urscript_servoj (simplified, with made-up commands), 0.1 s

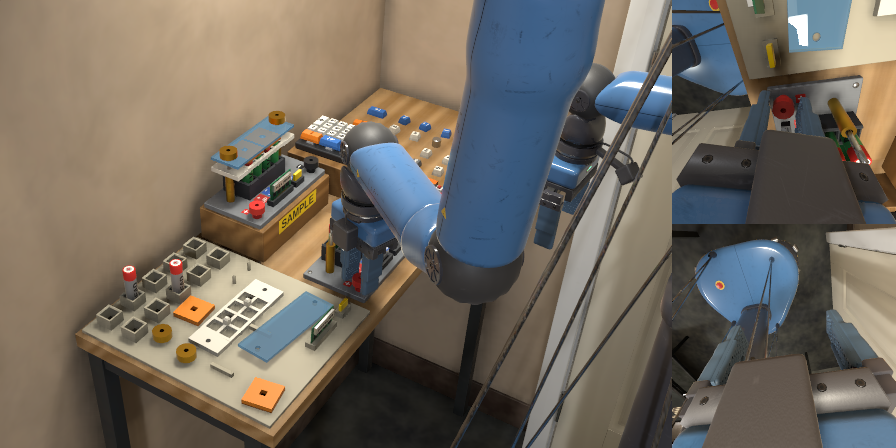R joints 1 -47 129 0 -82 -1, 151 -216 98, 0 0 -100, 0 -100 0, 94. L joints -37 0 87 -1 -87 112, 359 9 33, 0 1 -100, 97 -25 0, 33. Torso joints 833. Base. Camera -169 864 876, 45 -67 -60, -82 -58 3
right: servoj([0.0099, -0.8176, 2.2519, 0.0000, -1.4336, -0.0089])
right: rq_move(0)
left: servoj([-0.6458, -0.0072, 1.5129, -0.0129, -1.5124, 1.9635])
left: rq_move(167)
set_torso([0.833])
set_base([0.000, 0.000, 0.0000])

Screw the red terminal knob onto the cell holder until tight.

left: servoj([-0.6445, -0.0117, 1.5203, -0.0109, -1.5086, 2.4332])
left: rq_move(207)
